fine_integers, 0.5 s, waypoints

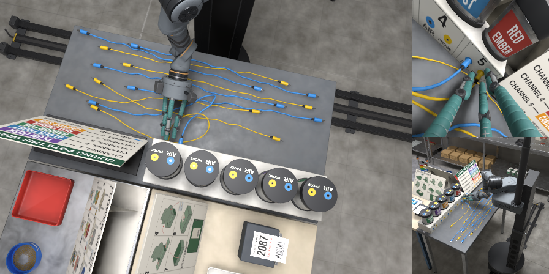R 578 -96 50, 87 -3 -50, 50 -1 87, 30. Base. Camera 773 46 1058, -20 -1 -98, -19 98 3
57835,-9556,4983,16017,15541,8937,2956,0,0,0

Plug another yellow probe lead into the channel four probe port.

54515,-8151,8983,16016,15571,8988,2949,-3,-1,-1
